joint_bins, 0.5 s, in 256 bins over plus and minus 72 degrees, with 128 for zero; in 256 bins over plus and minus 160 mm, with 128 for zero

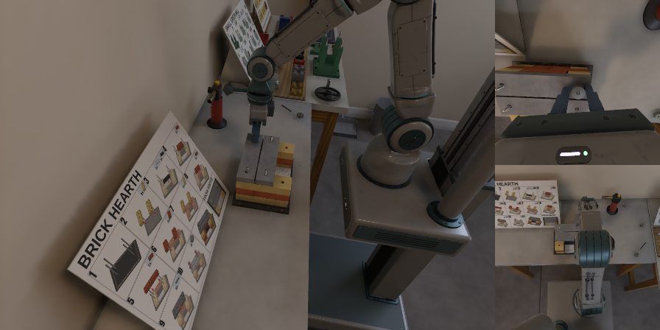R joints -6 16 -6 121 3 43 -10, 465 7 117, 0 0 -100, 14 -99 0, 33. Torso joints 514. Base. Camera 397 753 683, 8 -73 -68, -98 -17 6

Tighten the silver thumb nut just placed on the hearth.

145 128 147 128 119 128 30 77 128 128 128 128
